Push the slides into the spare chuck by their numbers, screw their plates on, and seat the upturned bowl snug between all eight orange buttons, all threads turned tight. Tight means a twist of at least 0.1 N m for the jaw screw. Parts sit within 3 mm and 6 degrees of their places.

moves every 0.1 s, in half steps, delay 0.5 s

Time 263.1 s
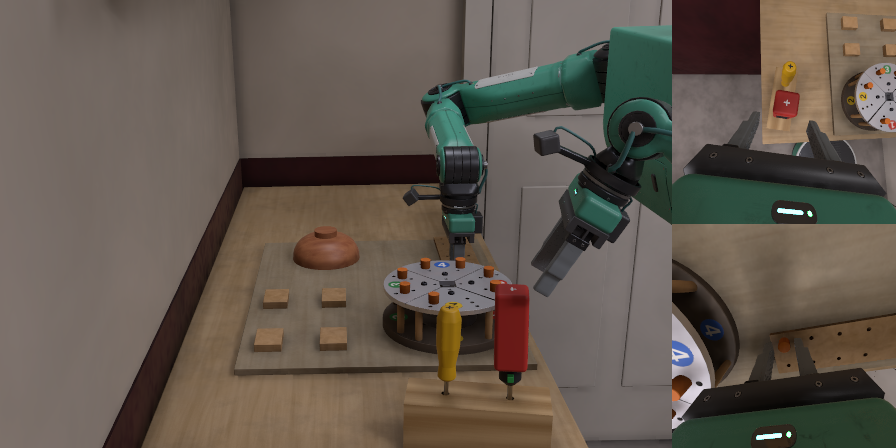C519 R558652615500600500500500600031e564587707 L563598482452587509518500598070e668568431

hold
R502498502500500500469
hold
hold
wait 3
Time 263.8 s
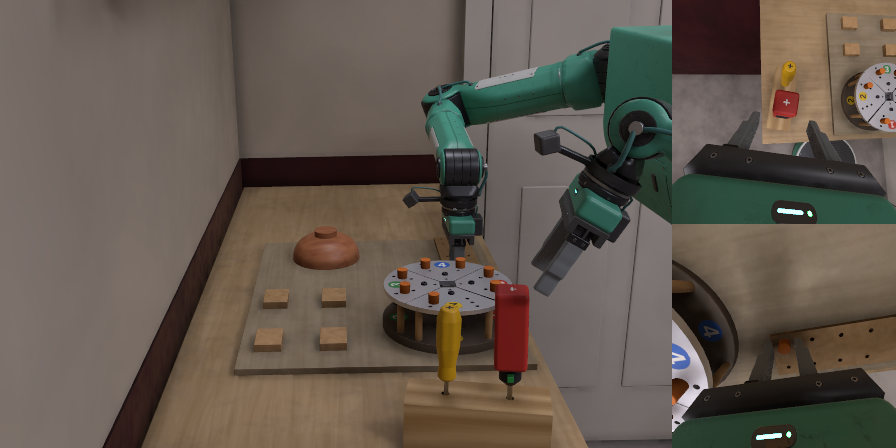C519 R558653615500600500500500600031e564588707 L563598482452587509518500598070e668568431

R502488502
R502476502
R502464502
R502452500
R502430494
R501408480
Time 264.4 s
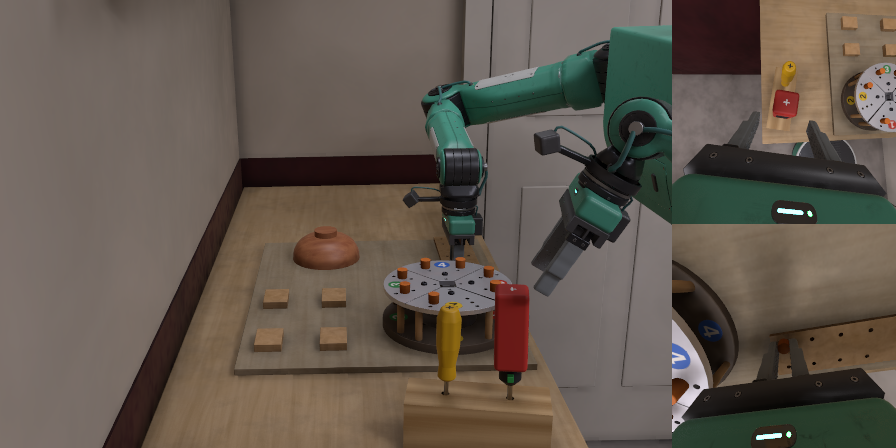C519 R558653615500600500500500600017e564588707 L563598482452587509518500598070e668568431

R499410446
R497426412
R498452390
R498474378
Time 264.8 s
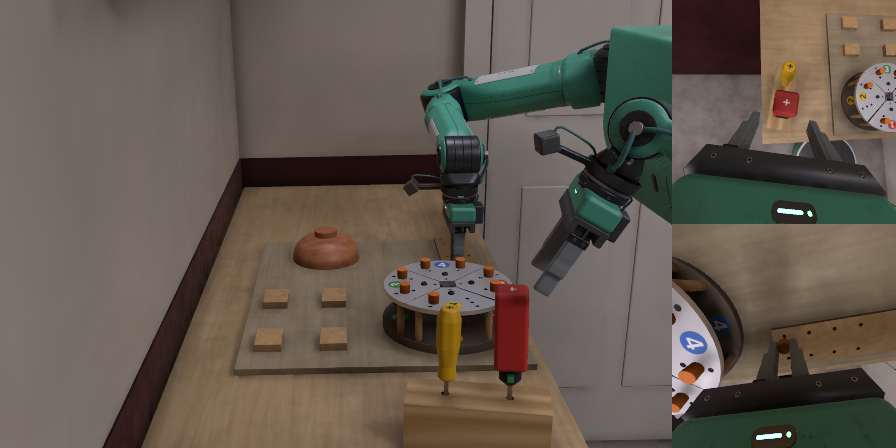C519 R558647615500600500500500600017e563584707 L563598482452587509518500598070e668568431

R498488376
R498494376
R496500378
R496504384
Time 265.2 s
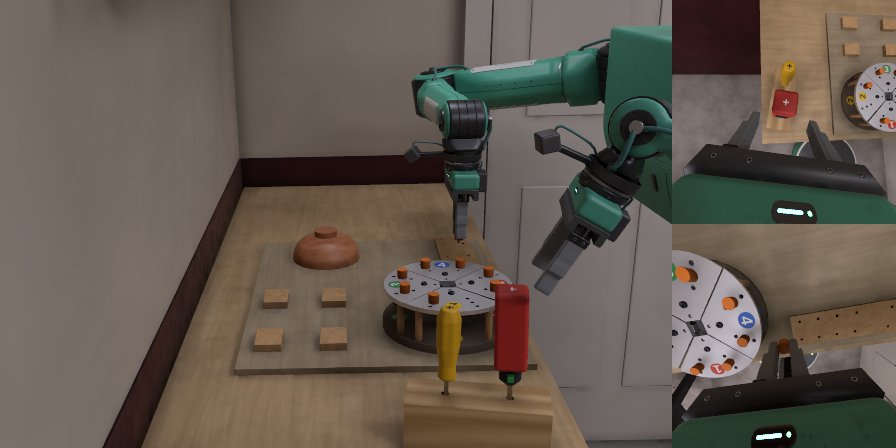C519 R557627603500600500500500600017e555576695 L563598483452587509518500598070e668568431

R497512402
R498520426
R498526458
R499526486
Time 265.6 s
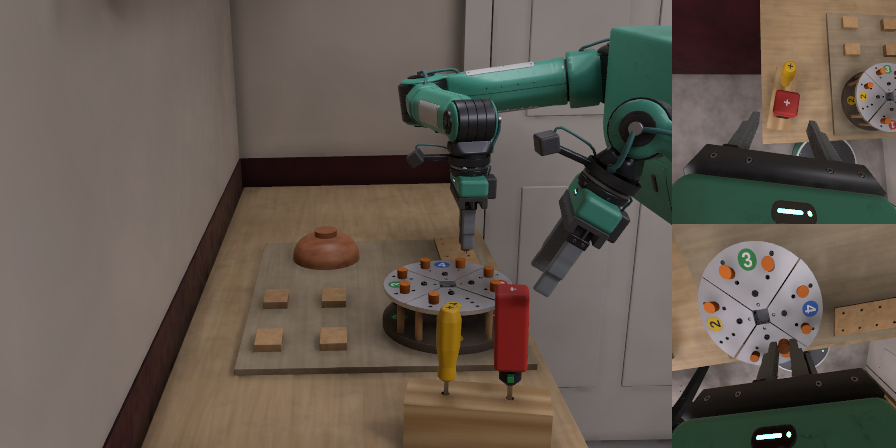C519 R556623579500600501500499600017e547575667 L563598482452587509518500598070e668568431

R502518500498500500500
R502510502
hold
hold
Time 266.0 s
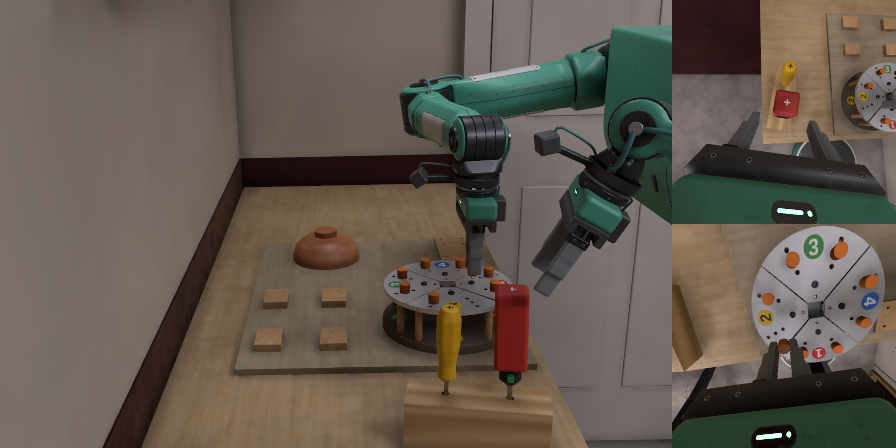C519 R555626553500600501500499600017e547575645 L563598482452587509518500598070e668568431

hold
hold
hold
hold
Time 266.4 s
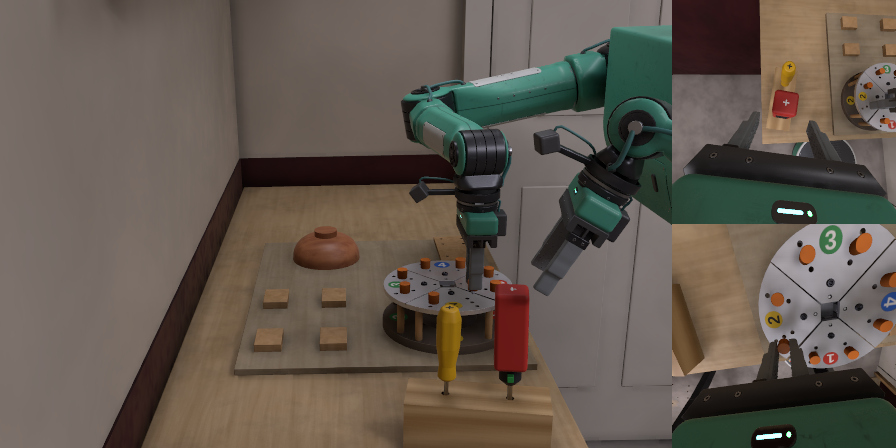C519 R555630551500600500500500600017e547578643 L563598483452587509518500598070e668568431

hold
R500508504
R500518504
R500518504
R502512504
R502510502
R502510502
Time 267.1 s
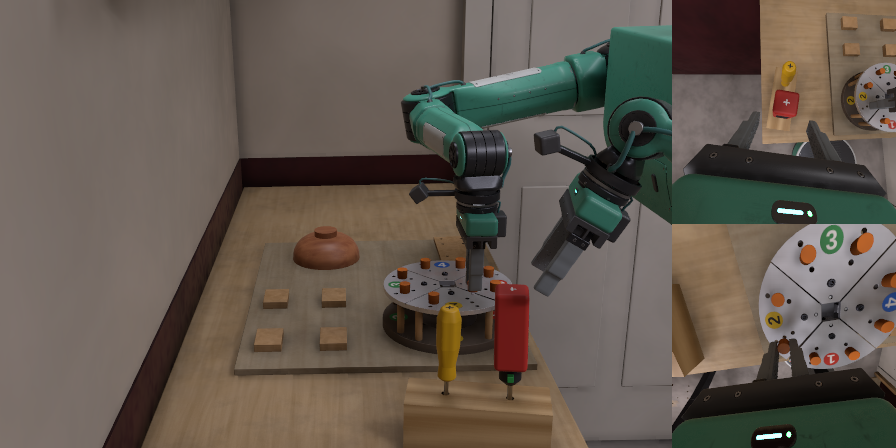C519 R555630551500600500500500600017e547578643 L563598482452587509518500598070e668568431

R504508504
R504502506
hold
hold
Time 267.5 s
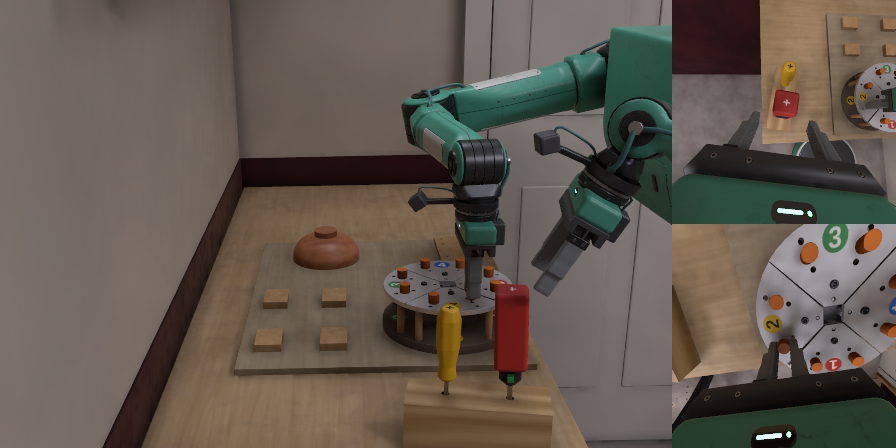C519 R555634551500600500500500600017e548580644 L563598482452587509518500598070e668568431

hold
R502500504500500500514
hold
hold
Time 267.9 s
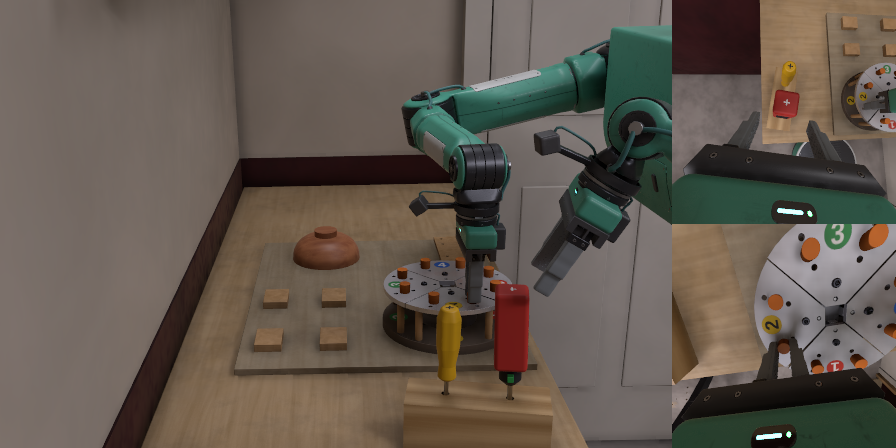C519 R555636551500600500500500600017e548580644 L563598482452587509518500598070e668568431

hold
hold
hold
R502478502500500500505
R500458506
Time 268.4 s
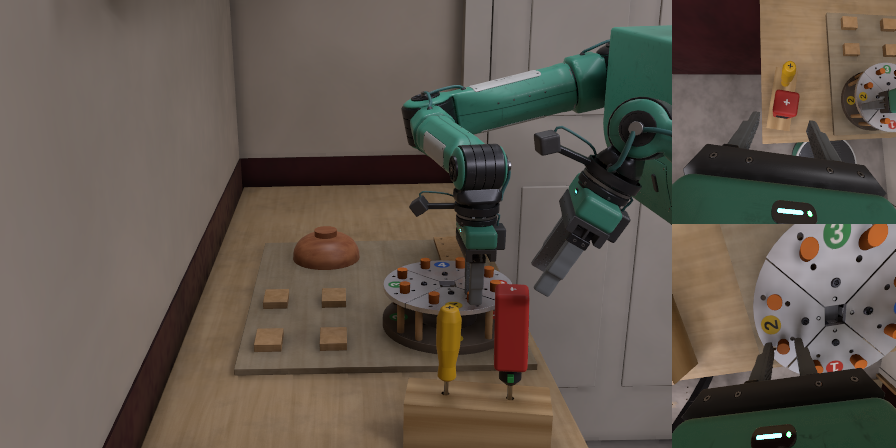C519 R555636551500600500500500600031e548581644 L563598482452587509518500598070e668568431

R491460522
R476472547
R456482576
R443490599
R438496611
R436498614
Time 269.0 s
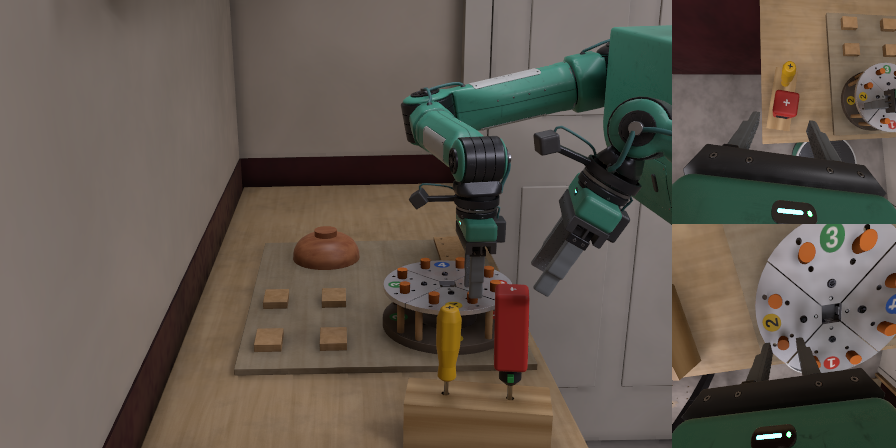C519 R555632552500600500500500600036e547578644 L563598482452587509518500598070e668568431

R436500614
R436502615
R434504616
R434504616
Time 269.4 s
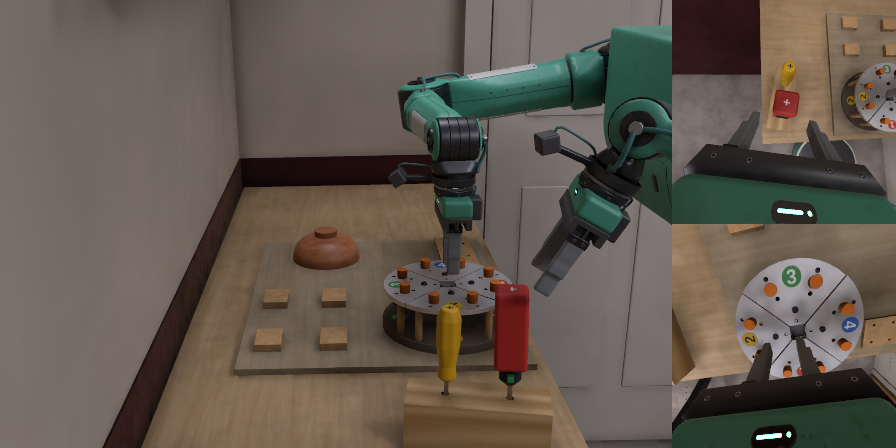C519 R546628567500600500500500600036e546575660 L563598482452587509518500598070e668568431

R434504614
R434504614
R436504615
R436504615
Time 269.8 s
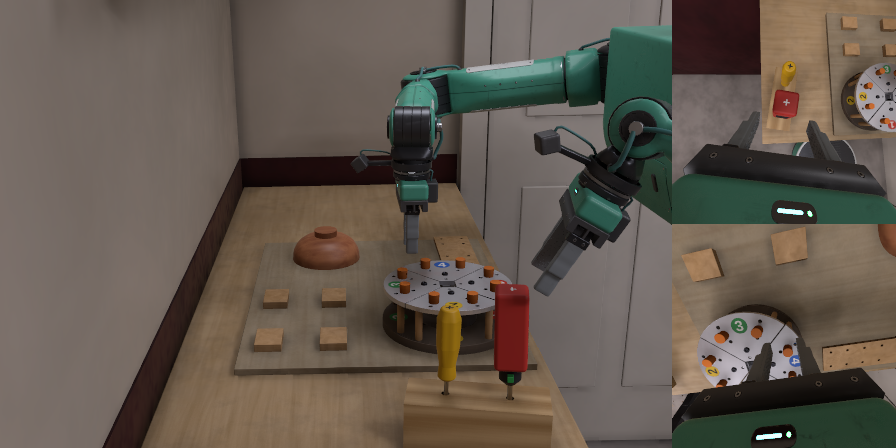C519 R531628592500600499500501600036e550574683 L563598482452587509518500598070e668568431

R436506613
R438510609
R445514595
R456516576502500502500
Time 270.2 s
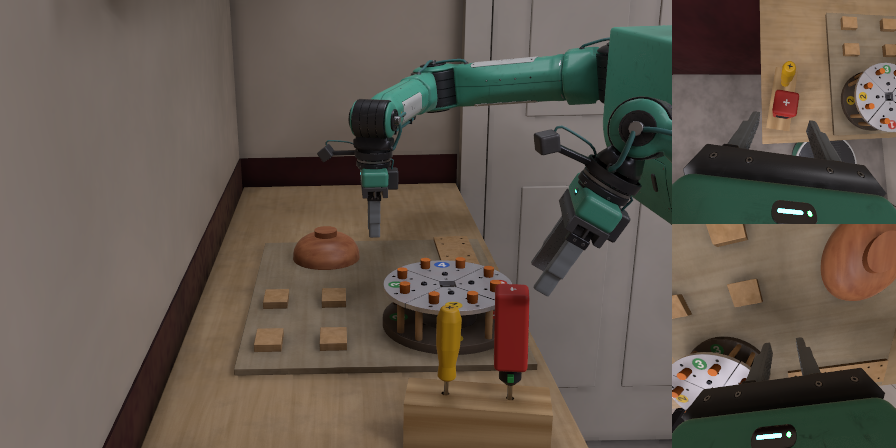C519 R516629617500600499500501600036e557573701 L563598482452587509518500598070e668569431

R473518549
R487520527
R497516510
R500508502
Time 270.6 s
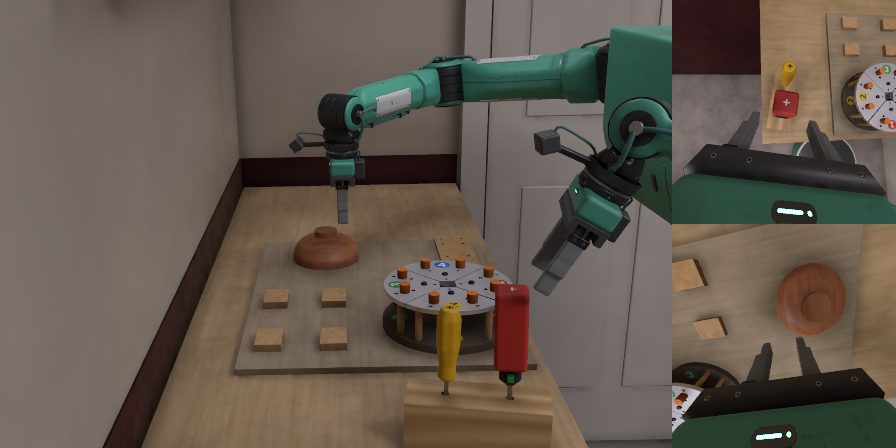C519 R502631642501600499500501600036e564573711 L563598482452587509518500598070e668569431

R502502500
hold
hold
hold
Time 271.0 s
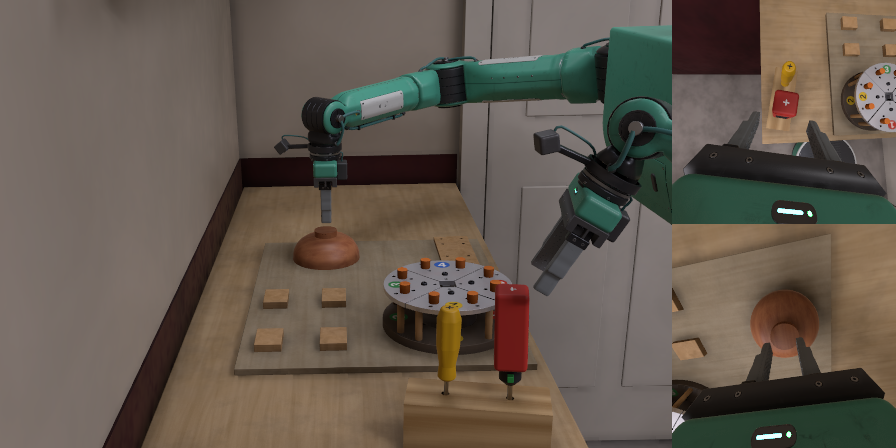C519 R495635654500600500500500600036e566574714 L563598482452587509518500598070e668569431

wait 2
R502498500500500500528
hold
R502498502
hold
R502506502
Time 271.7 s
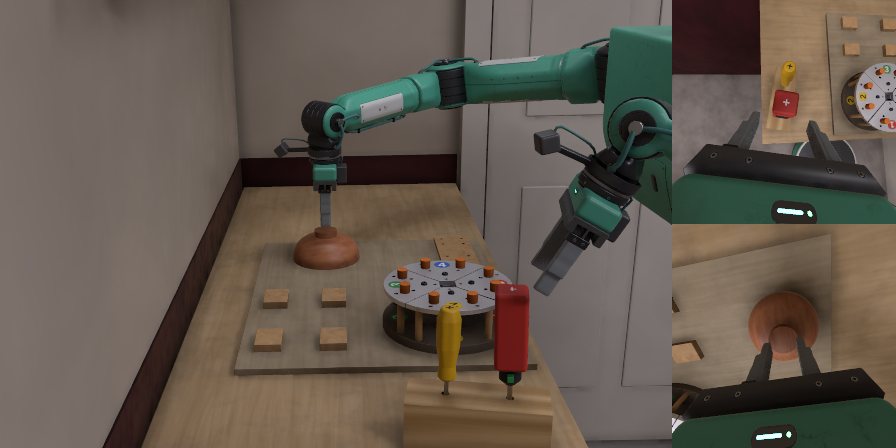C519 R494637654500600500500500600036e566574714 L563598482452587509518500598070e668569431

R502518500
R502526500
R502524500
R502516502
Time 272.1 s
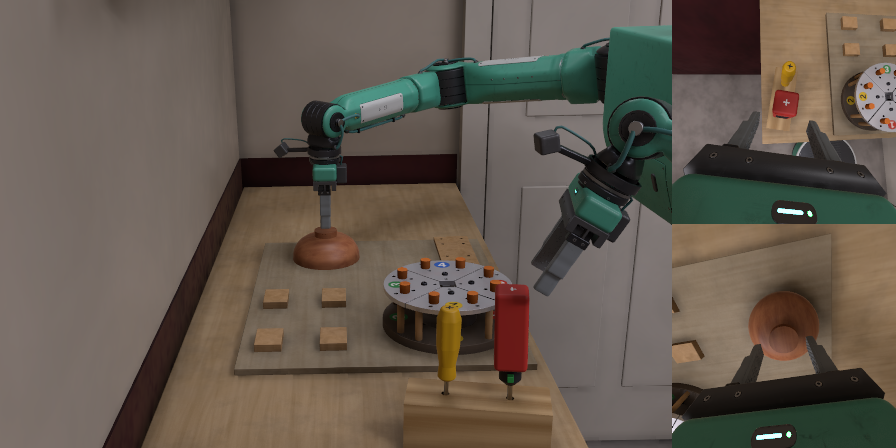C519 R494637654500600500500500600064e566574713 L563598482452587509518500598070e668569431

R502506502
hold
hold
R502498502500500500473
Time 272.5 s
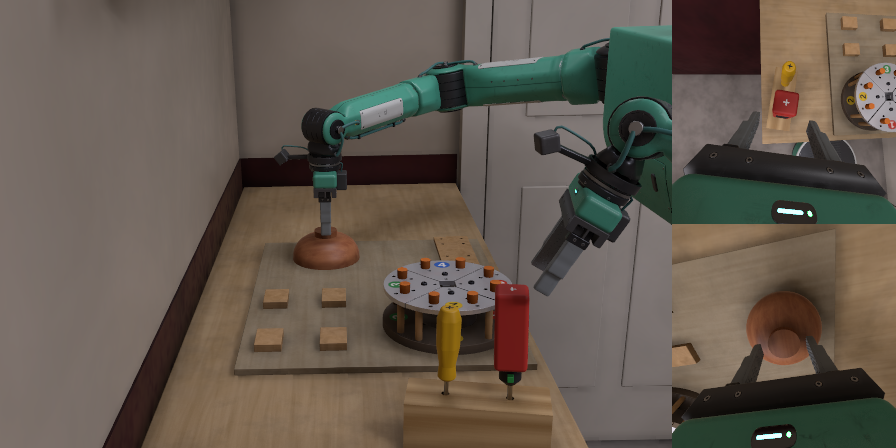C519 R494641654500600500500500600064e566576713 L563598482452587509518500598070e668569431

hold
hold
hold
hold
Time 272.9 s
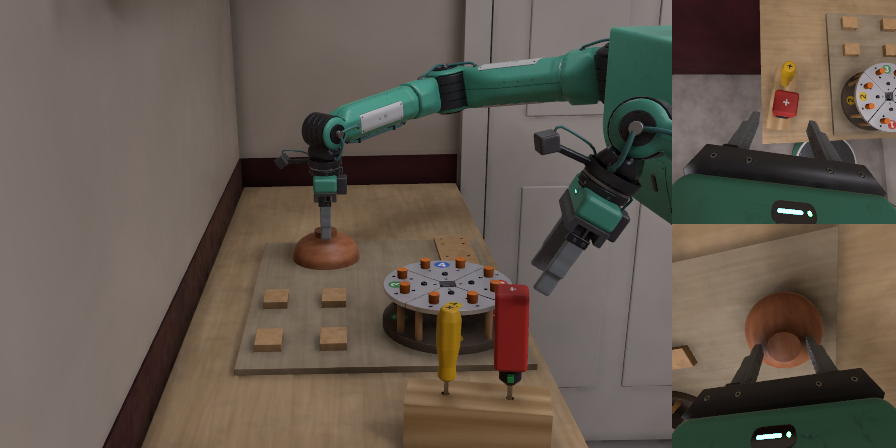C519 R494643654500600500500500600064e566577713 L563598482452587509518500598070e668569431

hold
R502478500
R504454498
R513430483
R526418463
R545426434
